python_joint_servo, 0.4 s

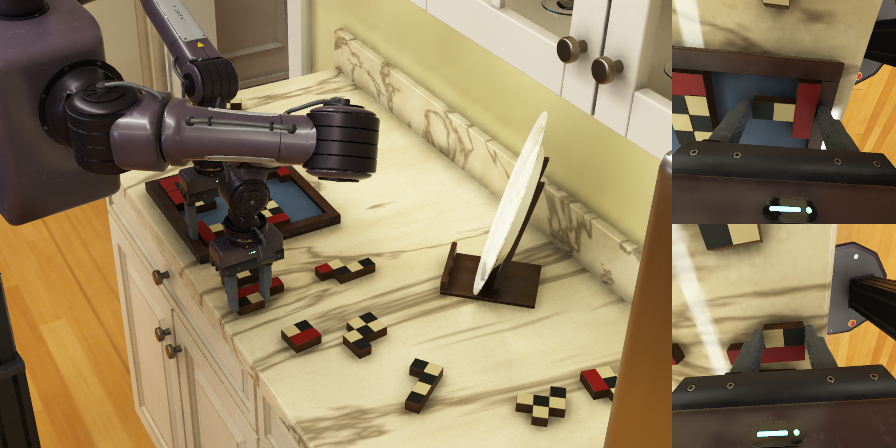R joints 92 44 -124 129 -63 -19 85, 301 -165 24, 0 0 -100, -100 9 0, 46. L joints 93 17 -117 111 -65 -7 -95, 355 40 34, 0 0 -100, -99 12 0, 77. Torso joints 858. Base. Camera -377 -1386 1096, 48 68 -55, 82 -57 0
right.servo_j([1.605, 0.768, -2.163, 2.246, -1.093, -0.325, 1.479])
right.gripper.move(0.046)
left.servo_j([1.615, 0.304, -2.040, 1.938, -1.127, -0.123, -1.660])
left.gripper.move(0.077)
torso.move(0.858)
base.move(0.000, 0.000, 0.000)

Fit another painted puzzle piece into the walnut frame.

right.servo_j([1.648, 0.786, -2.134, 2.287, -1.137, -0.284, 1.506])
right.gripper.move(0.036)
left.servo_j([1.652, 0.325, -2.009, 1.980, -1.161, -0.090, -1.630])
